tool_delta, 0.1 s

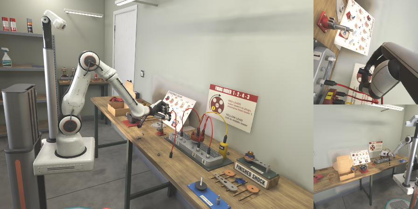R 142 468 1362, 94 32 9, -3 -21 98, 3, tips 25 48 154, 26 80 156, 9 64 89, -15 62 79, -31 60 72. Base. Camera 681, 2 27 96, 100 -8 0

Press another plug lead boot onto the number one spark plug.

R528522525504502491498t502517492i504483490m500500500r500500499l500500500 B500500500
